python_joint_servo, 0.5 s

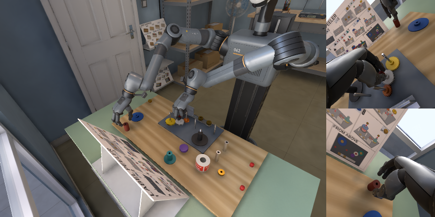R joints 99 56 -122 73 90 -31 52, 763 -317 81, 0 0 -100, 99 -12 0, 40, tips 17 19 124, 26 75 124, 6 75 125, -13 40 67. L joints 114 23 -111 104 66 -58 115, 536 -133 72, 0 0 -100, -100 3 0, 5, tips 17 -37 123, 25 -58 124, 6 -59 124, -14 -42 56. Torso joints 606. Base. Camera 1032 287 662, -52 -57 -64, -70 71 -6
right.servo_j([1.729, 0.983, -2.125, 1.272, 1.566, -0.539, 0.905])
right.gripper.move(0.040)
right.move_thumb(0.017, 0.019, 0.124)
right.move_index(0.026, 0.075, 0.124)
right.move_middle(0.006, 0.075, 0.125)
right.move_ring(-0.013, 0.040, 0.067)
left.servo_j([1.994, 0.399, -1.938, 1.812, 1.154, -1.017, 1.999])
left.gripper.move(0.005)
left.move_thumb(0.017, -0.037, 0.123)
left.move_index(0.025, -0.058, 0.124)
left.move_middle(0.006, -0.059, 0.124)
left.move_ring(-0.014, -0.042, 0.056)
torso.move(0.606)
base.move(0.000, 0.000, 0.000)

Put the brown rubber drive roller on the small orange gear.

right.servo_j([1.682, 0.958, -2.135, 1.253, 1.514, -0.501, 0.964])
right.gripper.move(0.023)
right.move_thumb(0.017, 0.025, 0.124)
right.move_index(0.026, 0.072, 0.125)
right.move_middle(0.006, 0.070, 0.125)
right.move_ring(-0.013, 0.040, 0.066)
left.servo_j([1.979, 0.376, -1.965, 1.823, 1.069, -1.033, 2.066])
left.gripper.move(0.000)
left.move_thumb(0.019, -0.058, 0.114)
left.move_index(0.023, -0.046, 0.119)
left.move_middle(0.006, -0.047, 0.118)
left.move_ring(-0.013, -0.042, 0.057)
